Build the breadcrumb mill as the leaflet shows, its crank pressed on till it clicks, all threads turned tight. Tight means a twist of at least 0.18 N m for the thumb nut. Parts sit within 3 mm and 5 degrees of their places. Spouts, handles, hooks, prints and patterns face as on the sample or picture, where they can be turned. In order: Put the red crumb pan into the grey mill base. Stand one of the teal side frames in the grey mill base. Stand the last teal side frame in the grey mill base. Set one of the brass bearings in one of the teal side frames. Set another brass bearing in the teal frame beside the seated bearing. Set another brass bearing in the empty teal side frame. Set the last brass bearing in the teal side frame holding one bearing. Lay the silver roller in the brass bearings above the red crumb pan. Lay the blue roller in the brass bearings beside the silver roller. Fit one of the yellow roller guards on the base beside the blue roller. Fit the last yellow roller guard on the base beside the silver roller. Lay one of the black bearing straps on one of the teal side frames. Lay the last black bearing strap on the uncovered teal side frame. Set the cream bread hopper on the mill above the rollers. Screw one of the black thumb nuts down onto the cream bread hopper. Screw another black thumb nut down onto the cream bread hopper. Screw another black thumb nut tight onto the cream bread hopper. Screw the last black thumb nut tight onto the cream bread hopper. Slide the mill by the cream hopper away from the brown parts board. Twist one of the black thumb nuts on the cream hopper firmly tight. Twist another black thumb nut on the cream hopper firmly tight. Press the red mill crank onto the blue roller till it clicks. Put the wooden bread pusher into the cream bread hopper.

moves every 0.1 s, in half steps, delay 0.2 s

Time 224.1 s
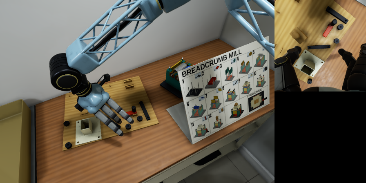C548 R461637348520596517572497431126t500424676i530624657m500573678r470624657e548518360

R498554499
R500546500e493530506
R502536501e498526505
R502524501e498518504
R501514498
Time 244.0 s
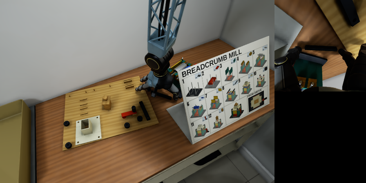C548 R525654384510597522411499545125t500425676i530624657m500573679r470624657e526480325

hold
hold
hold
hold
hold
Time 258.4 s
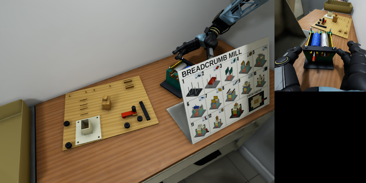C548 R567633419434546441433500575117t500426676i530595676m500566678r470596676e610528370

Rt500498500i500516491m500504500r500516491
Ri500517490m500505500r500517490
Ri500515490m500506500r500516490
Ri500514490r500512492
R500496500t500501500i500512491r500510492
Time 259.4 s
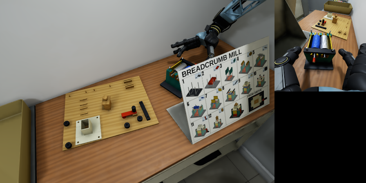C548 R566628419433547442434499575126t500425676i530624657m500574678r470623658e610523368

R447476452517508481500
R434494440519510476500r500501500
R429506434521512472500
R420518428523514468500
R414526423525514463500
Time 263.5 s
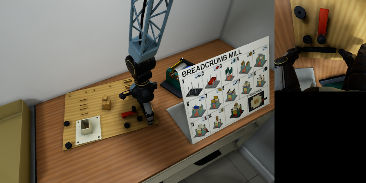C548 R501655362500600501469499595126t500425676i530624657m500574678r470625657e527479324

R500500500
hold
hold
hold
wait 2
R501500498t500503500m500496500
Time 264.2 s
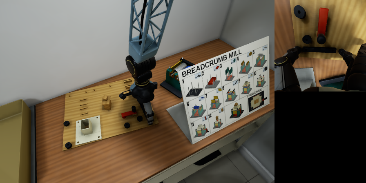C548 R501655362500600501469500595126t500424676i530624657m500574678r470625657e527479324

Rt500507500m500493500
Rt500510500m500490500
Rt500502500m500498500
Rt500503501i500498501m500494501r500498502
Rt500505501i500493506m500491501r500493506
R500500500i500490508r500490508
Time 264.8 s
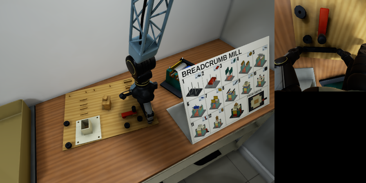C548 R502655362500600500469500595114t500429676i530624657m500567678r470625657e527479324

Rt500507500i500492507m500491500r500491507
Rt500507500i500494504m500491500r500492506
Ri500497502r500492505
Ri500495503r500492505
Ri500494504r500492505
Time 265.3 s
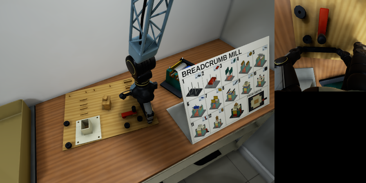C548 R501655362500600501469500595110t500431676i530610668m500564678r470613666e527479324

Rr500492505
R502500496500502500500i500496502r500492505
R503498493500506500500
R509498484500514500500
R515498472500524500500i500497502m500490501
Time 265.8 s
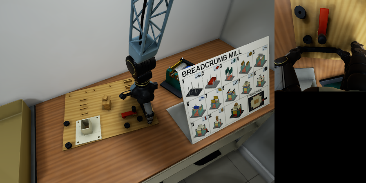C548 R502655361500600500470500595110t500431676i530603673m500564678r470601674e526479324

R516500468499532502500i500496502
R513498471499538502500
R512500479500540500500
R509500484500540500500i500498501
R506500485500540500500
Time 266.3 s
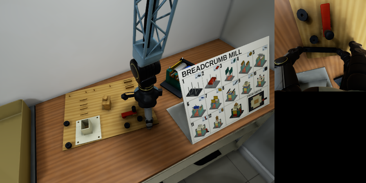C548 R505654354500600500500500600110t500431676i530599675m500564678r470599675e525476319

R507500488500540500500
R505500489500538500500
R504500491500536500500
R505500493500530500500
R505500493500524500500
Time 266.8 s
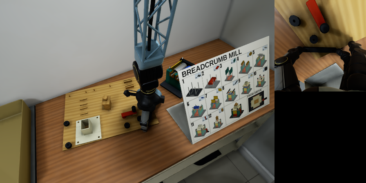C548 R507654351500600501533500594110t500431676i530597676m500564678r470599675e523476317

R502500495500516500500
R501498498500510500500
R501498498
hold
hold
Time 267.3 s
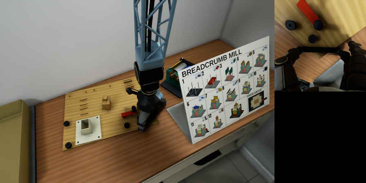C548 R507654350500600501550499587110t500431676i530597676m500564678r470599675e521476315

hold
R500502500t500503501m500495500
Rt500500499m500500501
Rt500499500m500501500
Rt500501500
Rm500499500
Rt500501500
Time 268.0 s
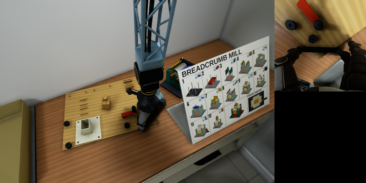C548 R507655350500600501549499587113t500430675i530597676m500566679r470599675e521476315

Rm500498500
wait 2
Rt500498501m500501500
hold
Rt500498501
Rt500497500i500508496m500503500r500507496
R502502501t500496500i500516491m500507500r500514491
R502506501t500496500i500520487r500515491
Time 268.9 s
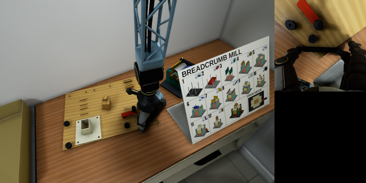C548 R507655350500600501549499587116t500427676i530599675m500567678r470600675e521476315

R502506501501498498500i500516488r500514490
R500506500i500510492r500513490
R500504500i500509492r500510492
Rt500501500i500508493r500507494
R502500501i500505496
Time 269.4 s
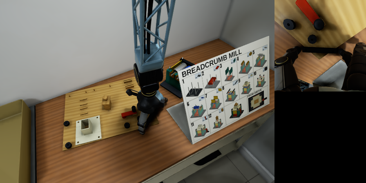C548 R508656350501600501549499587127t500423676i530617664m500573679r470620661e520477315

Ri500505496
Ri500505496r500503497
R500500500t500503500i500503497m500498500r500503497
Rt500507500m500494500
Rt500510500m500491500
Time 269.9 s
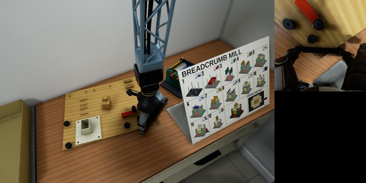C548 R508656350501600501549499587125t500424676i530623658m500573679r470622659e520477315

Rt500510500m500490500r500503497
Rt500499500i500499500m500498500r500503497
Rt500504501i500495504m500489501r500500499
Rt500511501i500493506m500479501r500497503
Rt500516501i500492506m500476500r500494505
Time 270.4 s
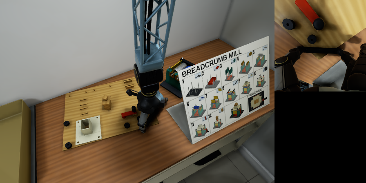C548 R508656350501600501549499587113t500430676i530623658m500566678r470621660e520477315

Rt500518501i500492506m500475499r500493505
Rt500519500i500492506r500493505
Ri500492505r500494504
Ri500492505m500475499r500493504
Ri500492505m500474499r500493504
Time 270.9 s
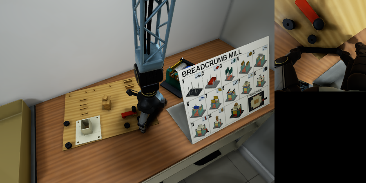C548 R508656350501600501549499587109t500432676i530612666m500564679r470611668e520477315

Ri500492505r500493504
Ri500492504r500493504
R500494500i500491504r500494503
R500484500
R500466500i500496502r500497501
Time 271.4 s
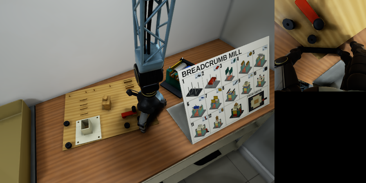C548 R508656350501600501549499587109t500432676i530600673m500564679r470602673e520477315

R502444501m500473499r500496501
R504418502498496499500
R506398507498494499500
R513386519500488500500
R524384530501478498500
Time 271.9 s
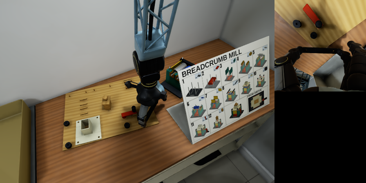C548 R508641350501600501547499588109t500432676i530595676m500564678r470595676e524468307

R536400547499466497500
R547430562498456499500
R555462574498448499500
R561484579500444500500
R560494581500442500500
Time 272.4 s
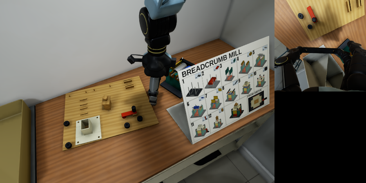C548 R517617362500600501519499598109t500432676i530595676m500564678r470595676e540453298

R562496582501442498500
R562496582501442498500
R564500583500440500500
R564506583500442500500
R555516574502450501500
